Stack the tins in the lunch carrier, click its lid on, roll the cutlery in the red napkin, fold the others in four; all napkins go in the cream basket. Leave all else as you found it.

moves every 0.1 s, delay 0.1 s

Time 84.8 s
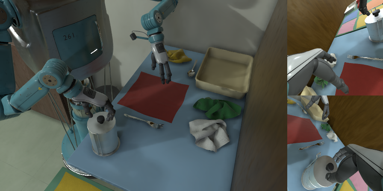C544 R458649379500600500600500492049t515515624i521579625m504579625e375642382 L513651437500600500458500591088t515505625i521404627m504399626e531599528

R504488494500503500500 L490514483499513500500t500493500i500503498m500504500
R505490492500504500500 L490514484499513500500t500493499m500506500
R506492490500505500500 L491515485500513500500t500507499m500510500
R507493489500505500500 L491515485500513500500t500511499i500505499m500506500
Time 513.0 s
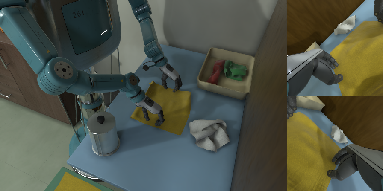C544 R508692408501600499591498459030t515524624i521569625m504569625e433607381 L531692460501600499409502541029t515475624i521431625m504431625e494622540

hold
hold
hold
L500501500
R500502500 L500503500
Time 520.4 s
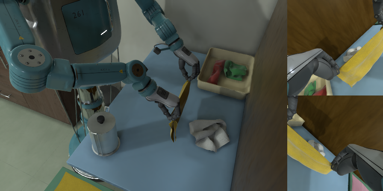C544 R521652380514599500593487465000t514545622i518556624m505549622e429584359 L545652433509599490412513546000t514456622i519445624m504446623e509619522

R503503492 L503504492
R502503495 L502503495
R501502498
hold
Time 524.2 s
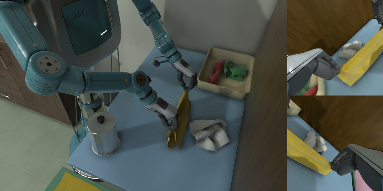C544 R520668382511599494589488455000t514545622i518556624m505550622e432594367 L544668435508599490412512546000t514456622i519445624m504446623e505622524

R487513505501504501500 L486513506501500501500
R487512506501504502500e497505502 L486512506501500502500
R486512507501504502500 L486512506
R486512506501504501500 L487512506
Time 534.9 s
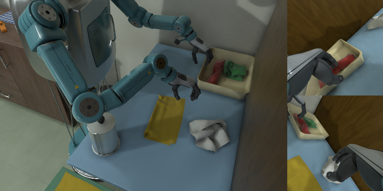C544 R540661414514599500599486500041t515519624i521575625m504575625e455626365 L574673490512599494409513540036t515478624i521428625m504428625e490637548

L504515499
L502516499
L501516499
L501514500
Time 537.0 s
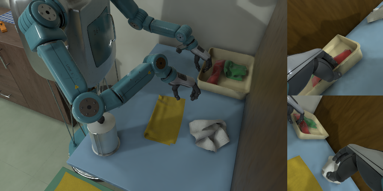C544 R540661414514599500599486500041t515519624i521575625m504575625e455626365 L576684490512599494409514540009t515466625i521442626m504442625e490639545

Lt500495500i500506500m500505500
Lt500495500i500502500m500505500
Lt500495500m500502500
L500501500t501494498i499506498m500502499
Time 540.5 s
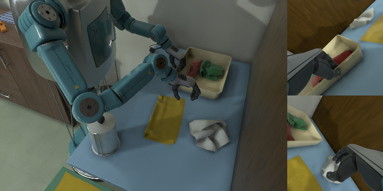C544 R540661414514599500599486500041t515519624i521575625m504575625e455626365 L542684490513599494410514541000t515460624i520448626m505447625e465645557

L485500500
L485500500
L484499500
L484499500
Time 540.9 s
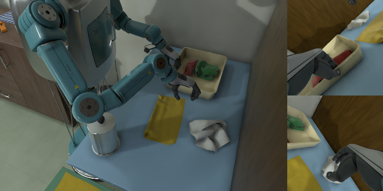C544 R540661414514599500599486500041t515519624i521575625m504575625e455626365 L535684490513599494410514541000t515460624i520448626m505447625e459645558

L484500500e491499505
L484500500
L484499500
L484499500
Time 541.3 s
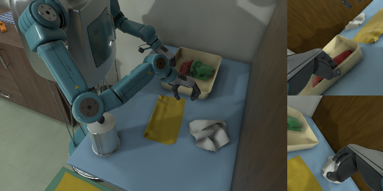C544 R540661414513599500599487500041t515519624i521575625m504575625e455626365 L529684490513599494410514541000t515460624i520448626m505447625e456645560

L485499500
L486500501
L487500500
L489500500
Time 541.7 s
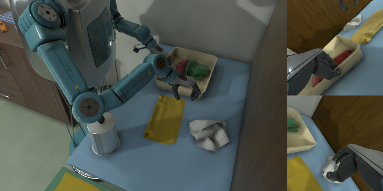C544 R540661414514599500599486500041t515519624i521575625m504575625e455626365 L522684491513599494410514541000t515460624i520448626m505447625e449645561

L491499500
L494499500
L496500500501500500500
hold
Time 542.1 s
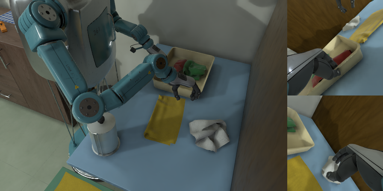C544 R540661414514599500599486500041t515519624i521575625m504575625e455626365 L519684491513599494410514541000t515460624i520448626m505447625e447644562

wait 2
Lt501491497i500507498m500503499
Lt500499500i500501500m500501500
Lt500501500i500499500m500499500
Lt500501500i500498500m500498500
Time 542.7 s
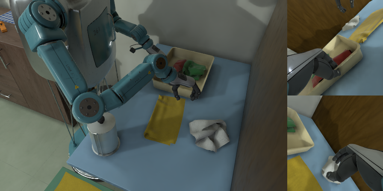C544 R540661414514599500599486500041t515519624i521575625m504575625e455626365 L519684491513599495410514541000t515461624i520447626m504447626e447645562

Lt500501499i500498499m500497499
Lt500502500i500497500m500497500
Lt501509500i500490500m500492500
Lt501512500i501487500m500489500
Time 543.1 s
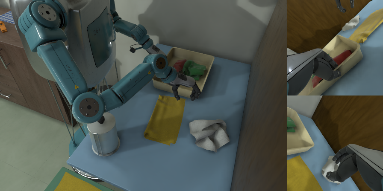C544 R540661414514599500599486500041t515519624i521575625m504575625e455626365 L519684491513599495410514541005t514464624i520444626m504444625e447645562

Lt501509500
hold
Lt500501500
hold
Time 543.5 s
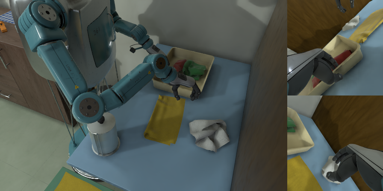C544 R540661414514599500599486500041t515519624i521575625m504575625e455626365 L519684491513599495410514541025t515474624i521433626m504434625e447645562

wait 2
R500500502500500499500 L500498500
R500499504 L500494500t500501500m500499500
R499499507501500499500 L500489501
R499498510502499499500 L500485501i501499500m500498500
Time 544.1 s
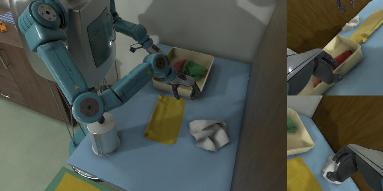C544 R540661414514599500599486500041t515519624i521575625m504575625e455627366 L519683491513599495410514541026t515474624i521432626m504433625e447644562

R500498515503499498500 L501482502499500500500
R501498518504499498500 L503481503t500501500
R501500522504499498500 L508483506i500499500m500499500
R502501526503500498500 L513487509499501501500t500502500i500499500m500499500
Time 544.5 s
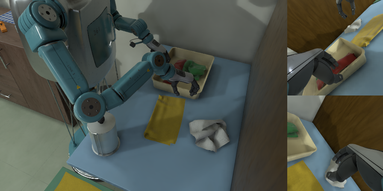C544 R540660422517598505599483500041t515519624i521575625m504575625e456629369 L520675492513599494410514541029t515475624i522431626m504431625e450644564

R502503530503500498500 L518491512
R503503532503499499500 L520493515499501501500t500502500i500498500m500499500
R504503533504499499500 L521494515499502501500m500499500
R504503533504499498500 L522494515498502501500m500498500
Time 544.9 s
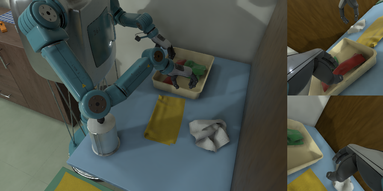C544 R541661433519598509598481500041t515519624i521575625m504575625e458632376 L526671496511599492410514542031t515476624i521430626m504430625e455641567

R504503534504499498500e508505522 L523494515t500501500
R504503534504500499500e509504522 L522494515499501500500t500502500i500499500
R504503533504500499500e508504523 L522494515499502500500
R503503534504499498500 L522494515498502500500i500499500m500499500
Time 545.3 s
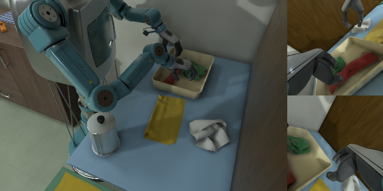C544 R543662449521597516598479500041t515519624i521575625m504575625e463635388 L537668503510599490411513544035t515478624i521429626m504428625e464635574

R503503534503499498500 L522494515498501501500
R503503533503499499500 L522494515499501501500t500501500i500498500m500498500
R504503533504499499500 L522494515499502501500m500499500
R504503533504499498500t500501500 L521495514t500502500m500499500
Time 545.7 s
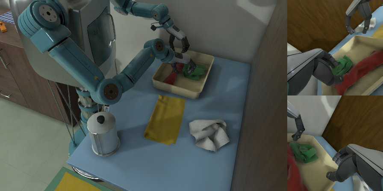C544 R545663464522595521597477500041t515519624i521575625m504575625e465636399 L546666510509599488412513546037t515479624i522427626m504427625e470630577

R503503530503500498500i500499500m500499500 L519494513498501500500m500499500
R503502525503500499500e504498518 L517495512
R502501518e506496510 L512497508
R501501511501499499500e505496504 L507498504500501500500
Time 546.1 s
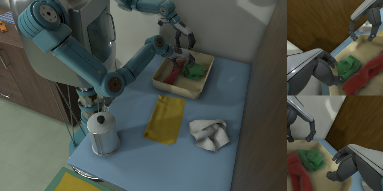C544 R546664475524594525597475499040t515520624i521574625m504574625e466636406 L553664515508599486413514547039t515480624i522426626m504426625e473627579

R500501505e503498501 L503499502
R500500502501500500500 L501499501500500500500
R500500500
hold
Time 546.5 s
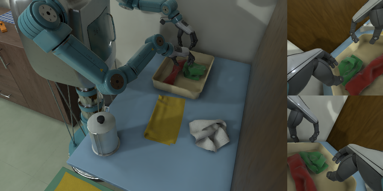C544 R547665479524593526597475499039t515520624i521574625m504574625e467635407 L555663516508599485413514547040t515480624i522426626m504426625e474626579

hold
hold
Re505495495
Re514486488
R501499500e520479485
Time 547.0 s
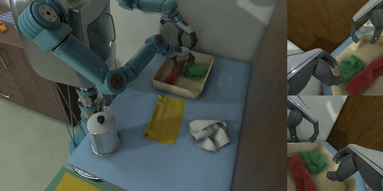C544 R546665479524593526597475500039t515520624i521574625m504574625e468635406 L555663516508599485413514547040t515480624i522426626m504426625e474626579

Re522476485 L500501500
R500500500e522474487
Re521472490 L500500500
Re520470493
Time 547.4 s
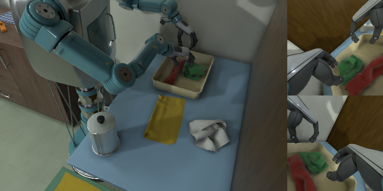C544 R547665479525593526597475499039t515520624i521574625m504574625e479622399 L555663516508599485413514547040t515480624i522426626m504426625e474626579

Re515476496
hold
R500500500
hold
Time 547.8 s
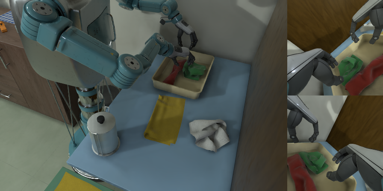C544 R547665478524593527597475499039t515520624i521574625m504574625e483616398 L555663516508599485413514547040t515480624i522426626m504426625e474626579

hold
R498500497499499500500 L500500498500501500500
R496499493498497501500t500498500i500502500m500502500 L500500495500502500500t500501500i500498500m500499500
R493498487497494502500 L500499490501504500500
R491498481496492504500t500497500i500503500m500503500 L500499486501506500500t500502500i500498500m500498500
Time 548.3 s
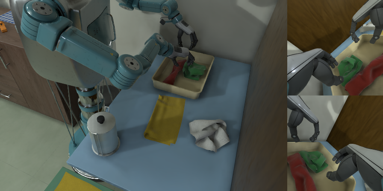C544 R546664477523594526597475502040t515520624i521574625m504574625e483616397 L555663515508599485414514549040t515481624i522426626m504426625e474626579

R488498476494490505500e501483472 L500499482501507500500t500502500i500498500m500498500
R486497473493488505500t500497500i500502500m500503500e501478470 L500499480502507500500t501503500m500498500
R485496472493488505500i500502500e499478470 L500498479502508500500t501503500i500498500m500497500
R485497472493488505500t500497500i500502500m500502500e497479472 L499498479501509501500m500498500
